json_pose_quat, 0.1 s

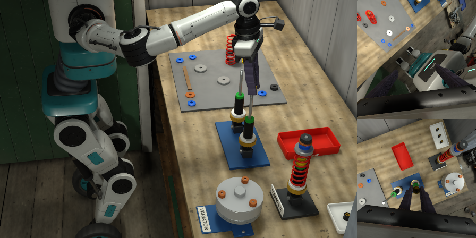R 504 -525 273, 15 -9 -98, -53 -85 0, 24. L 276 92 466, -28 -31 -91, -51 -76 42, 128. Base. Camera 76 -1685 1124, 14 77 -62, 98 -18 -1
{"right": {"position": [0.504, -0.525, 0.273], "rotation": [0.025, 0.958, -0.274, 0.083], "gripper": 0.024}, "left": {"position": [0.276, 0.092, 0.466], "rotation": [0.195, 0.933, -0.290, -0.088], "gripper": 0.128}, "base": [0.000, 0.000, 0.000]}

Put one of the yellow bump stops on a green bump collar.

{"right": {"position": [0.504, -0.525, 0.259], "rotation": [0.025, 0.958, -0.273, 0.083], "gripper": 0.000}}
